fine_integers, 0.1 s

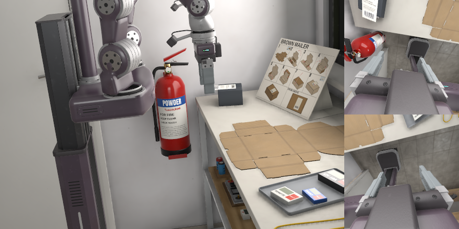R 302 -288 320, 0 0 -100, 0 -100 0, 94. L 350 380 351, 0 0 -100, 0 -100 0, 94. Base. Camera 160 -1659 676, 2 95 -30, 99 -6 -10
30231,-28836,32018,31413,18,2,9400,35014,38038,35060,31412,1,-15,9400,0,0,0

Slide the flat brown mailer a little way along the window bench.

32783,-27219,28905,31411,17,-3,6000,36720,34821,31616,31411,0,-25,6000,1,-2,-1
